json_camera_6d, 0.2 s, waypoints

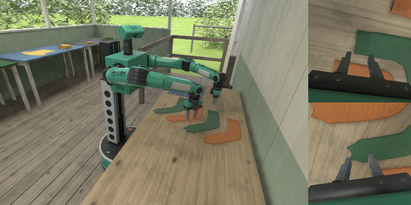R 243 97 1124, -2 88 47, 95 -12 28, 41. L 466 5 1328, -3 88 47, -29 44 -85, 40. Base. Camera 1493, 3 -88 -47
{"right": {"position": [0.243, 0.097, 1.124], "rotation": [-0.304, -0.456, 0.837, 0.952, -0.123, 0.278], "gripper": 0.041}, "left": {"position": [0.466, 0.005, 1.328], "rotation": [0.955, 0.167, -0.244, -0.294, 0.443, -0.847], "gripper": 0.040}, "base": [0.000, 0.000, 0.000]}

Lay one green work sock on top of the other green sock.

{"right": {"position": [0.249, 0.142, 1.138], "rotation": [-0.304, -0.455, 0.837, 0.952, -0.123, 0.279], "gripper": 0.041}, "left": {"position": [0.470, 0.052, 1.339], "rotation": [0.955, 0.169, -0.243, -0.294, 0.439, -0.849], "gripper": 0.040}, "base": [0.000, 0.000, 0.000]}
